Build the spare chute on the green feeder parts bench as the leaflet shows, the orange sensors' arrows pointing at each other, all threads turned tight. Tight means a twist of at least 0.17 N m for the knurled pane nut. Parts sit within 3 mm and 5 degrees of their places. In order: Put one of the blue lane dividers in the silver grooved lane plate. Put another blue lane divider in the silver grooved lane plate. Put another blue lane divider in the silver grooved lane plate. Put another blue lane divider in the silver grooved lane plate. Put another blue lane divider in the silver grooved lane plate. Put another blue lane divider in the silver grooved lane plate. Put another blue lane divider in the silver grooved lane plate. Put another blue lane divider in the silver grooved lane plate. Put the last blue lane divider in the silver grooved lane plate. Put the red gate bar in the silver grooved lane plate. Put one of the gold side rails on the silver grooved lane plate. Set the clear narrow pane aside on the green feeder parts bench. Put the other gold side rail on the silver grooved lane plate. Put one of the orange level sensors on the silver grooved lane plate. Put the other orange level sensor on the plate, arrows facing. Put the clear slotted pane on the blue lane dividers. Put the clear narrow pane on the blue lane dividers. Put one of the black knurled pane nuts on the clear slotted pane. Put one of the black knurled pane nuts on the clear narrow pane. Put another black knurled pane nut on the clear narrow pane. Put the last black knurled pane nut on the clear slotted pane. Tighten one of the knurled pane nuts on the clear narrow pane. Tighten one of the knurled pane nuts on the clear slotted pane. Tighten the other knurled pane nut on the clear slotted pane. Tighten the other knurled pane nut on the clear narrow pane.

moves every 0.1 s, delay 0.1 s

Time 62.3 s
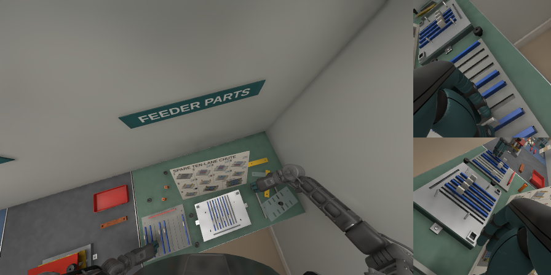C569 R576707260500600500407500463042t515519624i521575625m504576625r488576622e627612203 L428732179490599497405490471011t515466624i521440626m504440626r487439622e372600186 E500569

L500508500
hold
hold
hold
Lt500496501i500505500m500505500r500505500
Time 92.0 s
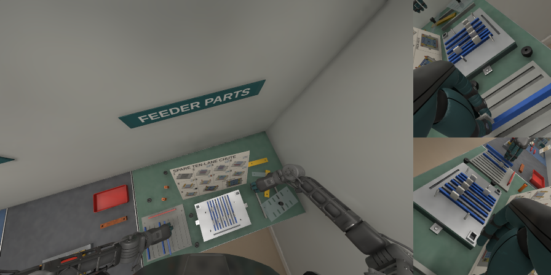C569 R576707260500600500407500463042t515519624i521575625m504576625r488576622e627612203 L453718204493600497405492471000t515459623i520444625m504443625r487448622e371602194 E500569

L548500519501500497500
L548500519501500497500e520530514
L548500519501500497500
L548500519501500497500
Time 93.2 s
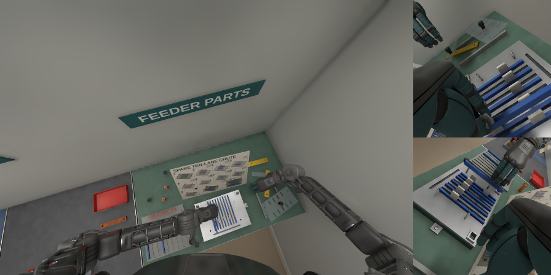C569 R576707260500600500407500463042t515519624i521575625m504576625r488576622e627612203 L513719227505600501404505471000t515459623i520444625m504443625r487448622e405635208 E500569

L521520508498499497500
L509521504497500498500
L501515501
L500505501
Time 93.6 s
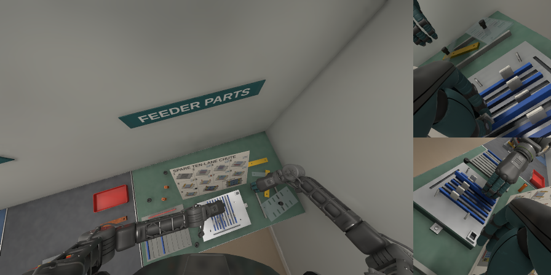C569 R576707260500600500407500463042t515519624i521575625m504576625r488576622e627612203 L519727230507600498405506470000t515459623i520444625m504443625r487448622e413638212 E500569

hold
hold
L499503500499500498500
L499506500499501497500
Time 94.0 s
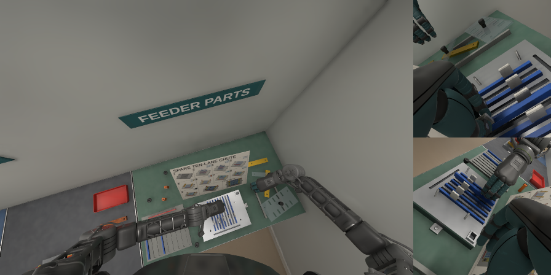C569 R576707260500600500407500463042t515519624i521575625m504576625r488576622e627612203 L519727229509600497405507470000t515459623i520444625m504443625r487448622e413638212 E500569

L498507501499501498500
L499506501
L500504502
L499503502501500500500t501488496
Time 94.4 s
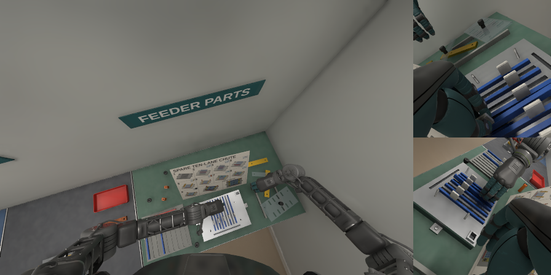C569 R576707260500600500407500463042t515519624i521575625m504576625r488576622e627612203 L519730230510599496405509471000t515459623i520444625m504443625r487448622e413638213 E500569

L499502501502500500500
L500503499502500501500
L501503498502500501500
L501503498502500501500t501490496i500508497
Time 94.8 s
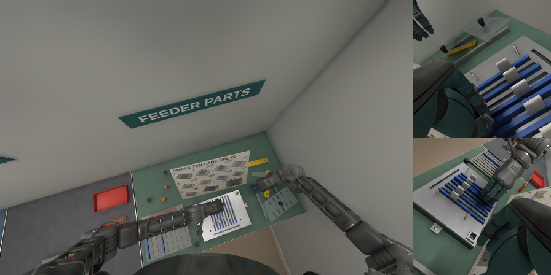C569 R576707260500600500407500463042t515519624i521575625m504576625r488576622e627612203 L519731230510600499405509472000t515459624i520444625m504443625r487448622e414638211 E500569

Lt501491496m500504498
L500500500501500500500t501492497i500507498
Lt501491497
Lt501488496i500509497
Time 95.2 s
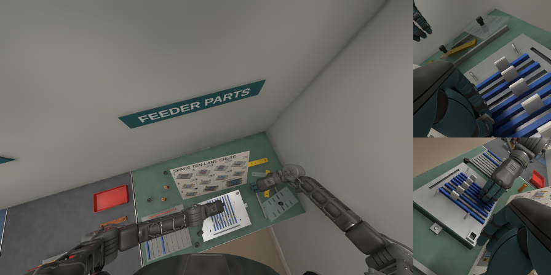C569 R576707260500600500407500463042t515519624i521575625m504576625r488576622e627612203 L519731230509600501405509472001t515460624i521444625m504444625r487448622e414638210 E500569

Lt501490497i500507498m500503499
Lt500497499i500502499m500501500
Lt500501500i499499500m500499500r500499500
Lt500504500i499497500m500497500r500496500
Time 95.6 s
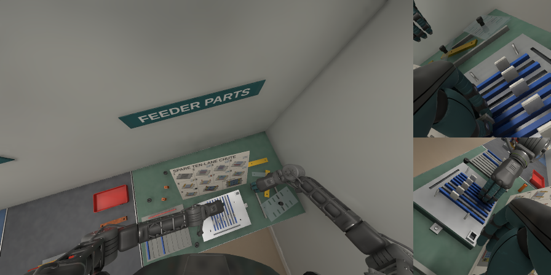C569 R576707260500600500407500463042t515519624i521575625m504576625r488576622e627612203 L519731230509600501405509472003t515461624i521443625m504442625r487448622e414638210 E500569

Li500497500
L500501500
Lt500502500r500494500
L500500500t500503500
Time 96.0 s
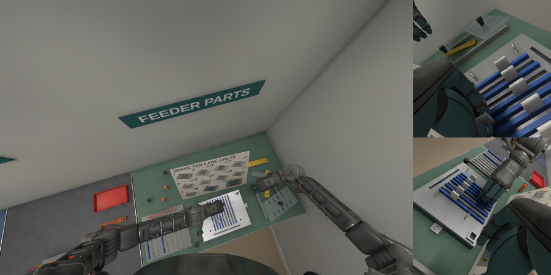C569 R576707260500600500407500463042t515519624i521575625m504576625r488576622e627612203 L519731230509600501405509472008t515463624i521440625m504440625r487443622e415638210 E500569

hold
hold
Lt500502501
hold
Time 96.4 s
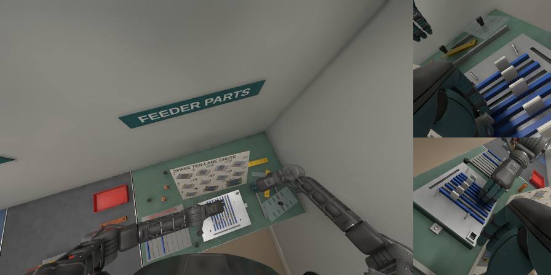C569 R576707260500600500407500463042t515519624i521575625m504576625r488576622e627612203 L519731230509600501405509472010t515465624i521440625m504440625r487439622e414638210 E500569

hold
hold
L500488500
L497476499e486494502
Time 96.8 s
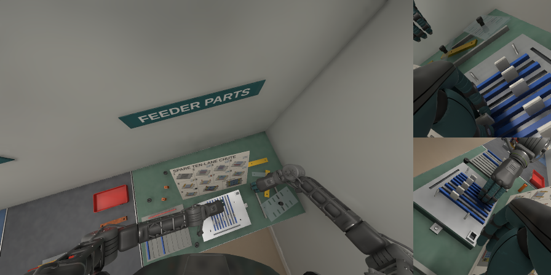C569 R576707260500600500407500463042t515519624i521575625m504576625r488576622e627612203 L519730230509600501405509472011t515466624i521440625m504440625r487439622e414638210 E500569

L486471495500500501500e475490500
L472476491500500502500
L460486487499500502500
L453495485499500503500
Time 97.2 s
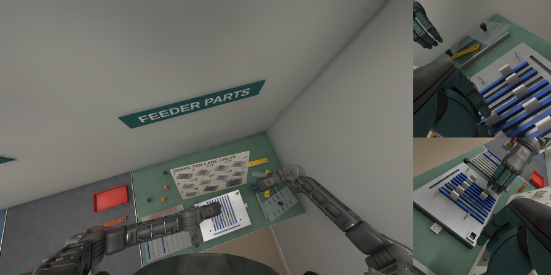C569 R576707260500600500407500463042t515519624i521575625m504576625r488576622e627612203 L506720226507600500404506472011t515467624i521440625m504440625r487439622e401633208 E500569

L449500484499500503500
L449500483499500503500m500499500
L449500484500500504500
L450500484500500504500
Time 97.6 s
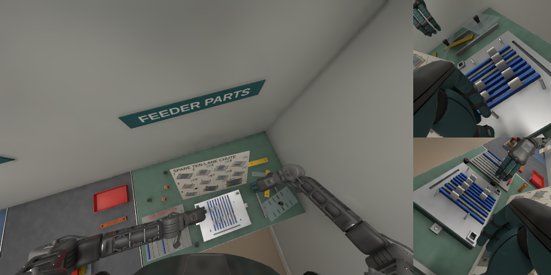C569 R576707260500600500407500463042t515519624i521575625m504576625r488576622e627612203 L487720220502600500404502471012t515467625i521440625m504440625r487439622e387623203 E500569

L450500483499500503500
L449501484499500503500
L449501484499500503500
L449500484499500504500
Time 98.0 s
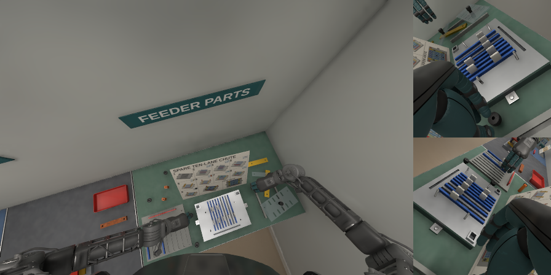C569 R576707260500600500407500463042t515519624i521575625m504576625r488576622e627612203 L463720212497600498404497471012t515467625i521440625m504439625r487439622e376611199 E500569

L449500484500500504500
L450501484500500503500
L451503484499500503500
L454505486499500503500
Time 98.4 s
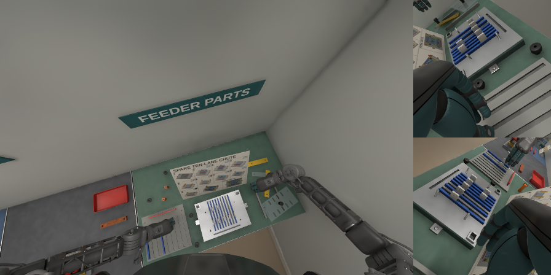C569 R576707260500600500407500463042t515519624i521575625m504576625r488576622e627612203 L444720206493600497404493471012t515467625i521440625m504439625r487439622e369599194 E500569

L467515490
L482522494500499502500
L495517499
hold
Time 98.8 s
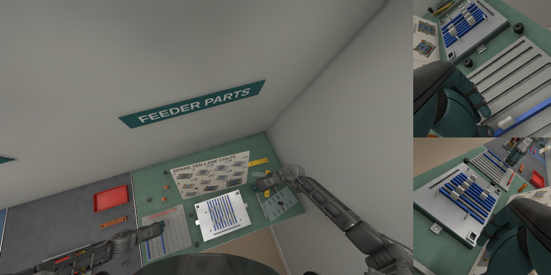C569 R576707260500600500407500463042t515519624i521575625m504576625r488576622e627612203 L435727203491600497405490471012t515467625i521440625m504439625r487439622e370599190 E500569

hold
hold
L502504493
L503507488
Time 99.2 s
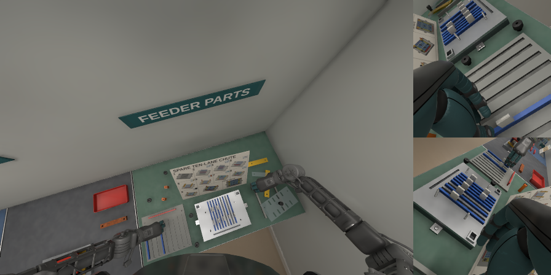C569 R576707260500600500407500463042t515519624i521575625m504576625r488576622e627612203 L435727203490599497405490471012t515467625i521440625m504439625r487439622e371600189 E500569

L505511486
L503512491
L502513495
L500512498
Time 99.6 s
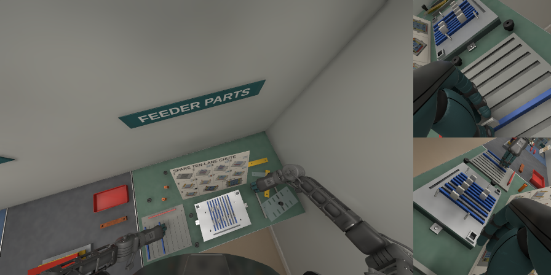C569 R576707260500600500407500463042t515519624i521575625m504576625r488576622e627612203 L436732198490599497405490471012t515467625i521440625m504439625r487439622e374603185 E500569

L500507500
hold
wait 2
Lt500495500i500504500m500504500r500505500
hold
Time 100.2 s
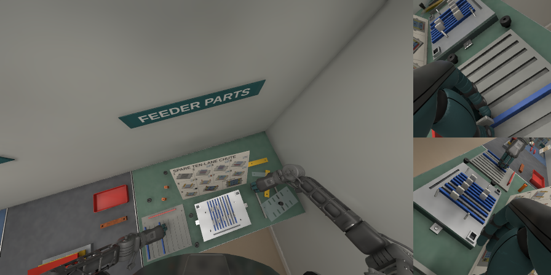C569 R576707260500600500407500463042t515519624i521575625m504576625r488576622e627612203 L436734198490599497405490471012t515467625i521440625m504439625r487439622e375605185 E500569

Li500504500m500504500
Lt501495499i500503499m500501500
L500496500t501489496i500506498m500502499r500505500
L500490500t501486495i500508497m500503499
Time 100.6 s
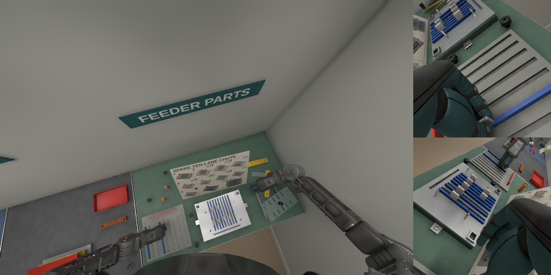C569 R576707260500600500407500463042t515519624i521575625m504576625r488576622e627612203 L436734198490599497405490471003t515462624i521444625m504443625r487444622e375604185 E500569

L500480500t501490496i499507497
L500471500t501492497
L500468500500501500500i499507498
L500471500
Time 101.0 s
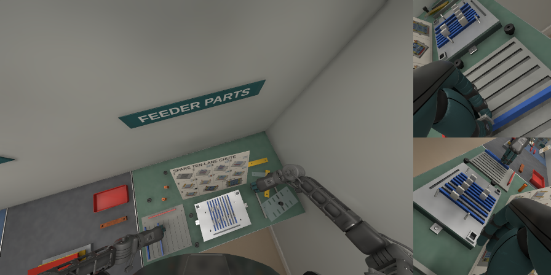C569 R576707260500600500407500463042t515519624i521575625m504576625r488576622e627612203 L436725198490599497405490471001t515460624i520444625m504444625r487449622e370596186 E500569

L500480500t501491497
L500491500
Lt501493498i500505498
Lt500494498
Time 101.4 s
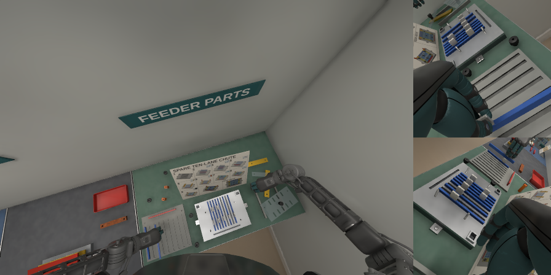C569 R576707260500600500407500463042t515519624i521575625m504576625r488576622e627612203 L436718198490599497405490471001t515460624i521445626m504444625r487449622e368592187 E500569

Lt500495499i500504498m500502499
L509500503t500496499i500503499m500501499
L523500508500500499500
L538500514500499498500t500496499
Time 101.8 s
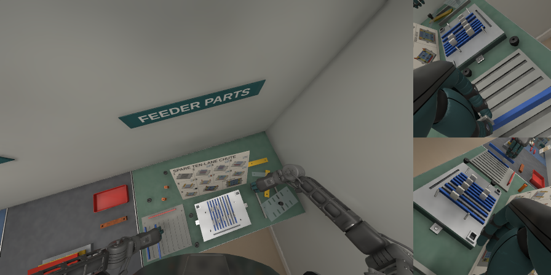C569 R576707260500600500407500463042t515519624i521575625m504576625r488576622e627612203 L439718199491600497405490471002t515461624i521444625m504444625r487449622e368595188 E500569

L546500517500499497500e510526516
L550500518500500497500t500497499
L550500519500500497500
L550500519500500497500
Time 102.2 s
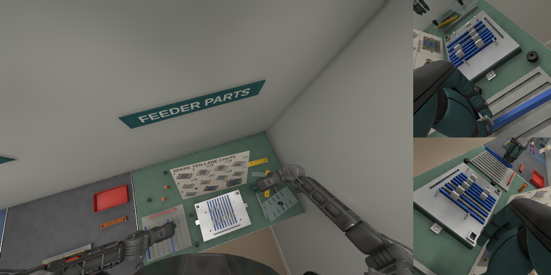C569 R576707260500600500407500463042t515519624i521575625m504576625r488576622e627612203 L458718206494600497405494471002t515461624i521444626m504444625r487449622e374607194 E500569

L550499519500500497500
L550499519501500497500t500496499
L550500518501499497500t501495499
L550500518500499497500i500504499r500501500
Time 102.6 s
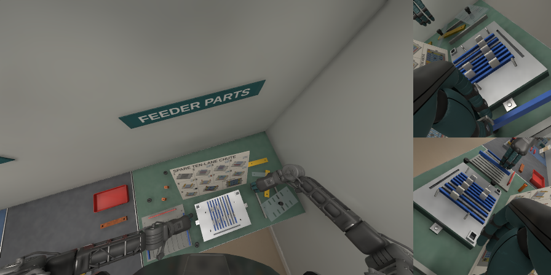C569 R576707260500600500407500463042t515519624i521575625m504576625r488576622e627612203 L479718214498600498404498471002t515461624i521445625m504444625r487449622e384619198 E500569

L550500519500500497500
L549500520500500497500t500497499
L549500519i499503499
L550500519500500497500t500498499i499502499
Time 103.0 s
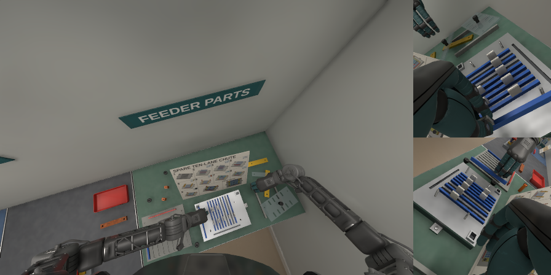C569 R576707260500600500407500463042t515519624i521575625m504576625r488576622e627612203 L500718222502600498405502470002t515461625i521445626m504444625r487450622e398631203 E500569

L550500519501500497500m500501500
L547503518500499497500t500498499
L543508515499499497500t500497499i500503499
L532515512499500497500t500495499i500504499
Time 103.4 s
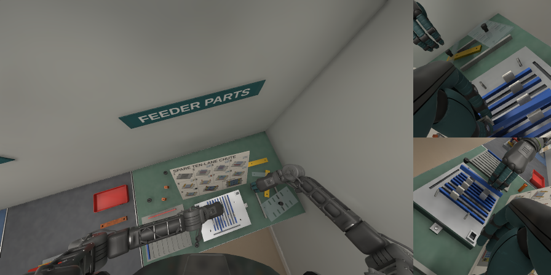C569 R576707260500600500407500463042t515519624i521575625m504576625r488576622e627612203 L523720230507600498405506469003t515462624i521445625m504444625r487450622e414638208 E500569

L516521507498500498500t501493498m501502499
L504519503498500499500
L500510501t501495499
Lt500497499i500503499m500501500
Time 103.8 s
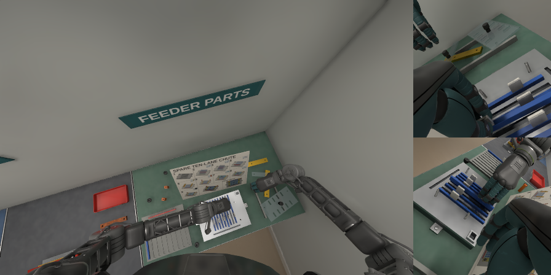C569 R576707260500600500407500463042t515519624i521575625m504576625r488576622e627612203 L527726232508600496405507469002t515461624i521445626m504444625r487450622e420640212 E500569

Lt500498499
L500500499
L500501500498500500500t500498500i500502500m500501500
L500502501496500500500i500502499
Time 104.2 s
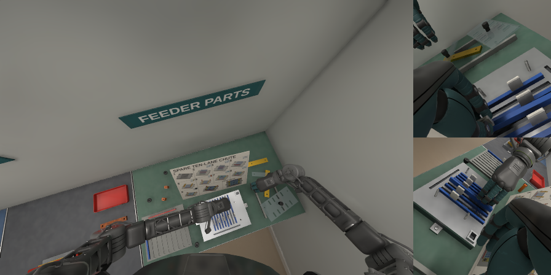C569 R576707260500600500407500463042t515519624i521575625m504576625r488576622e627612203 L527726232509600495405507469003t515462624i521445626m504444625r487450622e420640212 E500569

L500503502495500501500t500496499
L500504501494500501500t500497499
L500505501495500500500
L499506502
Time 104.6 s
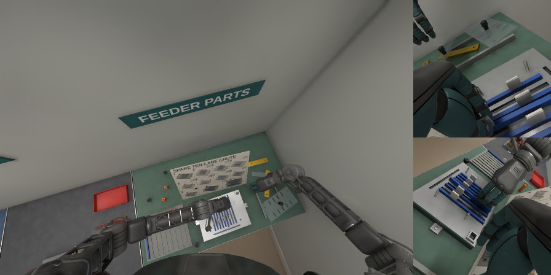C569 R576707260500600500407500463042t515519624i521575625m504576625r488576622e627612203 L527728232508599488405504469003t515462625i521445625m504444626r487450622e421640217 E500569

L500506500t500498500i500501500
L500503501
L500502502501500501500
L499502501502500501500t501498499
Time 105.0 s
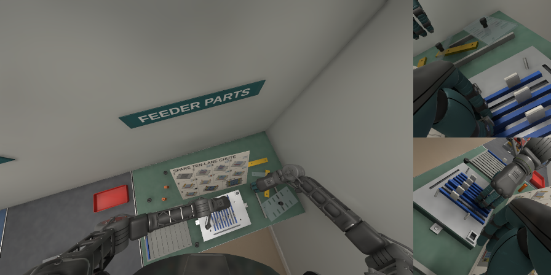C569 R576707260500600500407500463042t515519624i521575625m504576625r488576622e627612203 L527730233508599487405504469003t515462625i521444626m504444625r487450622e422640218 E500569

L500503499502500501500
L500503499502500501500
L500503499502500501500
hold
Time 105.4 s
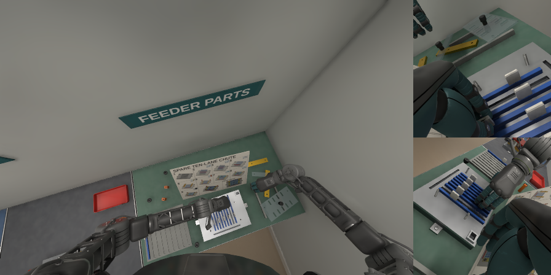C569 R576707260500600500407500463042t515519624i521575625m504576625r488576622e627612203 L527731232506599490405503469003t515462625i521445626m504444626r487450622e423640216 E500569

L500500499
L500500500
hold
Lt500499500i500501500m500500499
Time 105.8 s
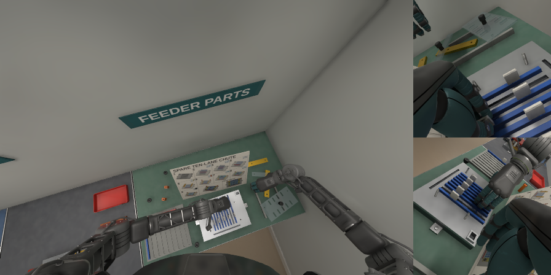C569 R576707260500600500407500463042t515519624i521575625m504576625r488576622e627612203 L527731232506599491405503469003t515462625i521445626m504444626r487450622e423640215 E500569

Lt500499500i500500501m500500501
Lt500502500i500498500m500498500r500498500
Lt500505500i500496499m500496500r500495500
Li500496499m500496500
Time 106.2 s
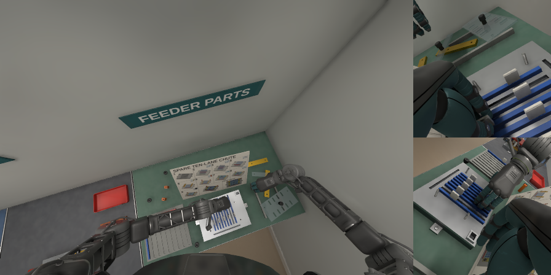C569 R576707260500600500407500463042t515519624i521575625m504576625r488576622e627612203 L527731232506599491405503469005t515463625i521444626m504443626r487448622e423640215 E500569

Li500496500r500492500
Lt500501500i500498500
hold
hold
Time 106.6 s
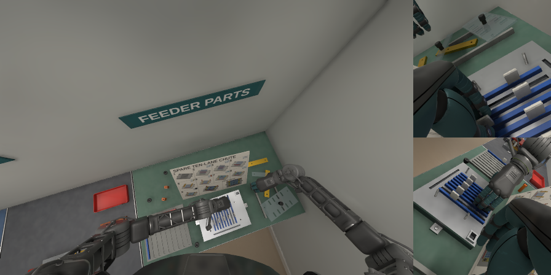C569 R576707260500600500407500463042t515519624i521575625m504576625r488576622e627612203 L527731232506599491405503469013t515467625i521439626m504439626r487440621e423640215 E500569

hold
L500486500
L497474499i500501500e484497499
L483472494e472493496
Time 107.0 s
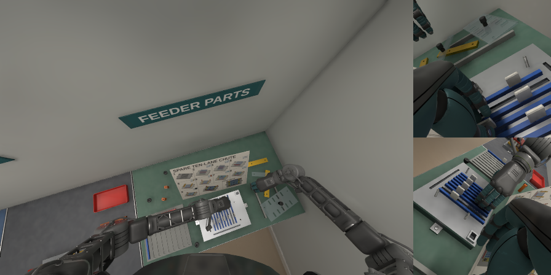C569 R576707260500600500407500463042t515519624i521575625m504576625r488576622e627612203 L527726232506599491405503469013t515467625i521439625m504439626r487440622e420640215 E500569

L466479489501500501500e463489491
L454489485501500502500
L449496483501500502500
L447500482500500502500
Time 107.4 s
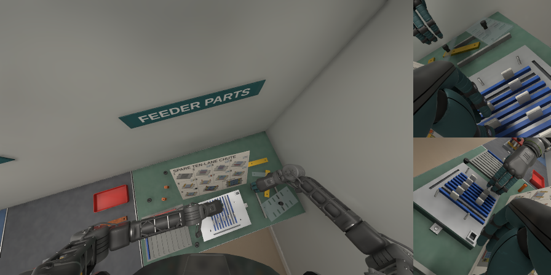C569 R576707260500600500407500463042t515519624i521575625m504576625r488576622e627612203 L510720227504600492405502469012t515467625i521440625m504439626r487439622e403634210 E500569

L446500482500501503500
L446501483501501503500
L447500483501500502500
L446501482501500502500
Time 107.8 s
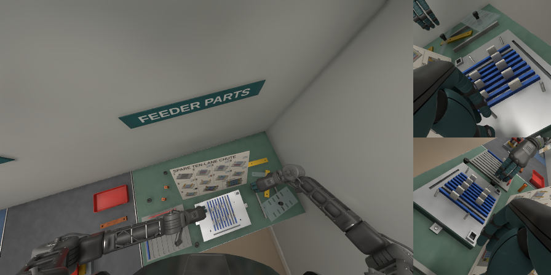C569 R576707260500600500407500463042t515519624i521575625m504576625r488576622e627612203 L484720219501600493405498469012t515467625i521440625m504439626r487439622e387623204 E500569

L446500483501501502500
L447500483501501503500
L447500483
L447500483500500502500
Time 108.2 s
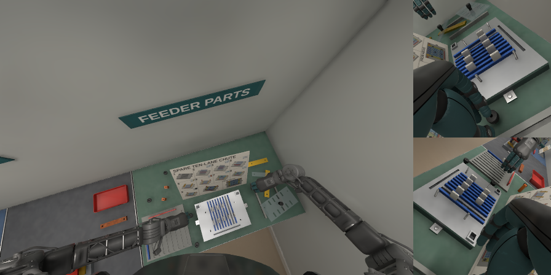C569 R576707260500600500407500463042t515519624i521575625m504576625r488576622e627612203 L464720213498600494405496470012t515467625i521440625m504439626r487439622e376610199 E500569

L446500484501500502500
L447500483501500503500
L447501482501501503500
L447501483
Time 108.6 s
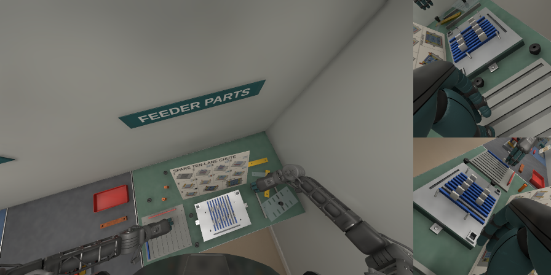C569 R576707260500600500407500463042t515519624i521575625m504576625r488576622e627612203 L442720206494600495405493471012t515467625i521440625m504439626r487439622e368597194 E500569

L447501483501500502500
L447501483501500503500
L450504484
L464514489
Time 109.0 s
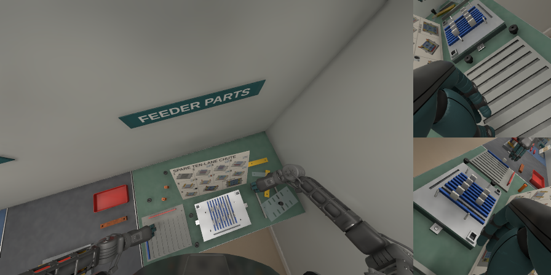C569 R576707260500600500407500463042t515519624i521575625m504576625r488576622e627612203 L420720199491600496405491471012t515467625i521440625m504439626r487439622e366588186 E500569

L480523494500500501500
L494518498
hold
hold
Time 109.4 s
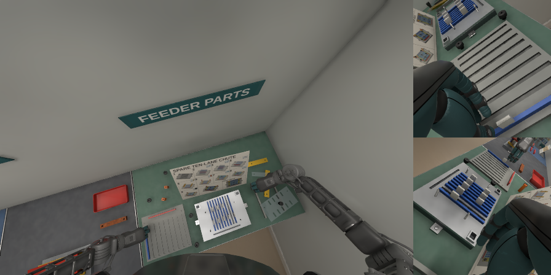C569 R576707260500600500407500463042t515519624i521575625m504576625r488576622e627612203 L415727197491600496405490471012t515467625i521440625m504439626r487439622e368592184 E500569

L500500500
L500501499
L502504494
L504507488501500501500
L504510487
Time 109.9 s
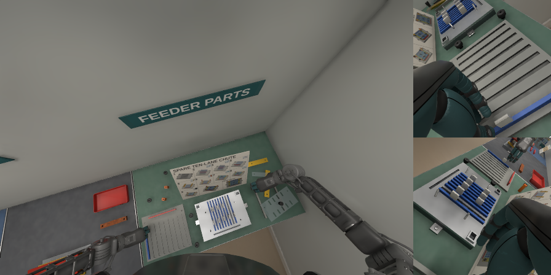C569 R576707260500600500407500463042t515519624i521575625m504576625r488576622e627612203 L415728196490599497405490471012t515467625i521440625m504439626r487439622e369593182 E500569

L502512490
L501513496
L501512498
L500507500
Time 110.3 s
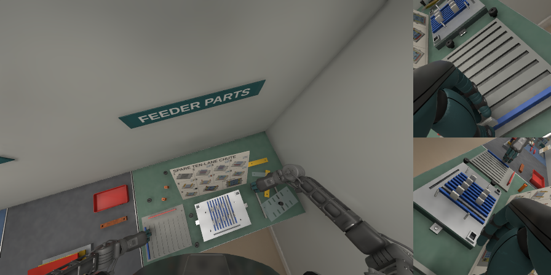C569 R576707260500600500407500463042t515519624i521575625m504576625r488576622e627612203 L416733192490599497405489471012t515467625i521440625m504439626r487439622e373597180 E500569

L500503500
hold
hold
Lt500495500i500505500m500505500r500505500
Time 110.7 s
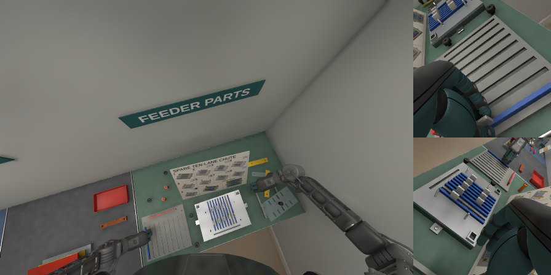C569 R576707260500600500407500463042t515519624i521575625m504576625r488576622e627612203 L416734192490599497405489471012t515467625i521440625m504439626r487439622e373598180 E500569

Lt500494498i499503499m500502499
Lt500496500i500503500m500504500
Lt500495498i500503499m500502499r500501500
Lt501489497i500507498m500504499r500502500
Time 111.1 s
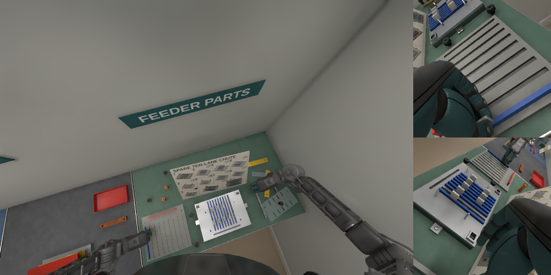C569 R576707260500600500407500463042t515519624i521575625m504576625r488576622e627612203 L416734192490599497405489471004t515462624i521443625m504443626r487444622e373598180 E500569

Lt502484494i499509496m500505497r500504500
L500498500t501486495
L500492500i499509497m500505498r500503500
L499485500
